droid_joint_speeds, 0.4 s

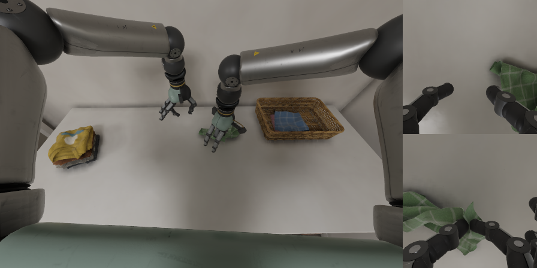R joints 111 18 -115 103 -69 14 35, 510 -68 119, 3 -2 -100, -75 66 -3, 0, tips 0 -11 143, 23 78 145, 0 7 144, -23 78 145. L joints 115 17 -122 82 -66 26 -100, 609 107 155, 2 -5 -100, 26 -97 5, 40, tips 0 30 145, 23 -102 129, 0 -28 146, -23 -102 129. Torso joints 695. Base. Camera 131 4 614, 61 3 -79, 4 -100 0

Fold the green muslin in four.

[0.15, -0.02, 0.08, 0.19, -0.03, 0.11, 0.56, 1.00, 0.000, 0.000, 0.000, 0.000, 0.000, 0.000, 0.000, 0.000, 0.000, 0.000, 0.000, 0.000, 0.00, 0.00, 0.00, 0.00, 0.00, 0.00, 0.00, 0.68, 0.000, 0.000, 0.000, 0.000, 0.000, 0.000, 0.000, 0.000, 0.000, 0.000, 0.000, 0.000, 0.003, 0.000, 0.000, 0.000]
